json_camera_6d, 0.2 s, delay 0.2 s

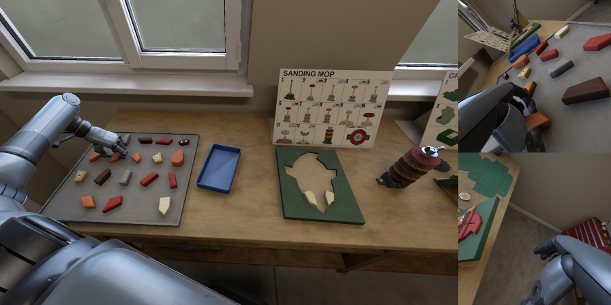R 707 26 191, -24 67 70, 85 49 -18, 96, tips 17 -13 122, 29 106 123, 6 107 125, -18 107 121. L -447 18 720, 0 67 75, -100 5 -4, 12, tips 17 -26 107, 26 -65 109, 6 -44 72, -13 -41 63. Base. Head 22 48. Camera 1341, 0 -67 -74
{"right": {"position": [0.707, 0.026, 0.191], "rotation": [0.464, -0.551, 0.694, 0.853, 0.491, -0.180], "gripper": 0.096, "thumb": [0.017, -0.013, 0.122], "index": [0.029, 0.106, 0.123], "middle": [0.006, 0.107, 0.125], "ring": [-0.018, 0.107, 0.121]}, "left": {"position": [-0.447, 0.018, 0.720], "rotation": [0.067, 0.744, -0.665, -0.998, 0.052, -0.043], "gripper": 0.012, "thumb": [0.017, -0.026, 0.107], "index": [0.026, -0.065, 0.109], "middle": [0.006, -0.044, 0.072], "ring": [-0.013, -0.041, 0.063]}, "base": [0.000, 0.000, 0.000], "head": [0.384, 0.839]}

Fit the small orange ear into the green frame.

{"right": {"position": [0.707, 0.026, 0.191], "rotation": [0.463, -0.551, 0.694, 0.853, 0.491, -0.180], "gripper": 0.096, "thumb": [0.017, -0.013, 0.122], "index": [0.029, 0.106, 0.124], "middle": [0.006, 0.107, 0.125], "ring": [-0.018, 0.107, 0.121]}, "left": {"position": [-0.447, 0.014, 0.716], "rotation": [0.067, 0.744, -0.665, -0.998, 0.052, -0.043], "gripper": 0.000, "thumb": [0.017, -0.030, 0.106], "index": [0.025, -0.058, 0.106], "middle": [0.006, -0.044, 0.067], "ring": [-0.013, -0.041, 0.059]}, "base": [0.000, 0.000, 0.000], "head": [0.382, 0.839]}
